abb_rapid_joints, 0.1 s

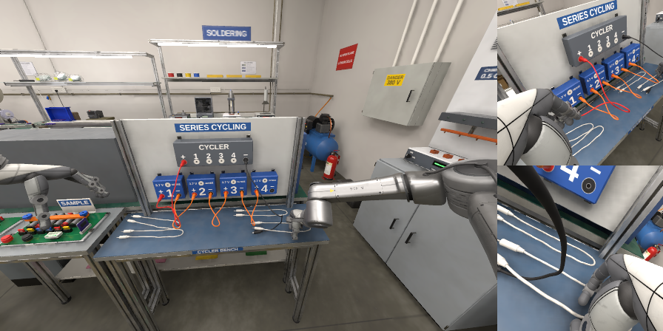R joints 84 64 -100 101 -129 44 -91, 648 -233 766, 2 14 -99, 99 -13 0, 11, tips 17 31 122, 18 70 124, 7 47 80, -11 43 71. L joints 33 110 -19 118 125 -53 13, 513 400 1059, -12 -32 -94, -94 34 1, 104, tips 9 10 133, 25 -112 135, 6 -113 135, -11 -113 131. Torso joints 609. Base. Camera 147 -6 1339, 90 -7 -44, -8 -100 0
T_ROB_R: MoveAbsJ [84.0,63.6,-100.4,101.1,-128.7,43.7,-91.1], vmax, fine, tool0;
T_ROB_R: g_MoveTo 10.7;
T_ROB_R: Set_thumb [16.6,31.4,121.9];
T_ROB_R: Set_index [18.2,69.5,123.8];
T_ROB_R: Set_middle [7.2,47.1,79.8];
T_ROB_R: Set_ring [-10.8,43.4,71.0];
T_ROB_L: MoveAbsJ [32.8,109.5,-19.1,118.0,125.5,-53.2,12.7], vmax, fine, tool0;
T_ROB_L: g_MoveTo 103.7;
T_ROB_L: Set_thumb [8.8,10.0,133.1];
T_ROB_L: Set_index [24.9,-112.4,134.9];
T_ROB_L: Set_middle [6.5,-112.6,135.3];
T_ROB_L: Set_ring [-11.3,-113.3,131.3];
Set_torso [609.0];
Set_base [0.0,0.0,0.0];

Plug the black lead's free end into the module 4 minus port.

T_ROB_R: MoveAbsJ [83.7,63.3,-100.3,100.7,-128.9,44.0,-90.6], vmax, fine, tool0;
T_ROB_R: g_MoveTo 10.3;
T_ROB_R: Set_thumb [16.3,31.2,121.9];
T_ROB_R: Set_index [18.4,69.7,123.7];
T_ROB_R: Set_middle [7.2,47.1,80.0];
T_ROB_R: Set_ring [-11.3,43.7,70.5];
T_ROB_L: MoveAbsJ [32.8,109.5,-19.1,117.9,125.4,-53.2,12.7], vmax, fine, tool0;
Set_base [0.1,0.0,0.0];
